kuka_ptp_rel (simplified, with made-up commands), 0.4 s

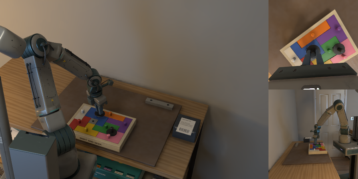R joints -49 36 -65 131 54 34 -16, 458 -56 115, 14 -11 -98, -63 -78 0, 17. Torso joints 539. Base. Camera -980 -472 1363, 79 14 -59, 21 -98 6

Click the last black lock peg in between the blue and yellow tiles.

PTP_REL {A1 -2.03, A2 -0.59, A3 3.25, A4 3.81, A5 3.38, A6 -4.37, A7 -0.02}
GRIP(9.4)
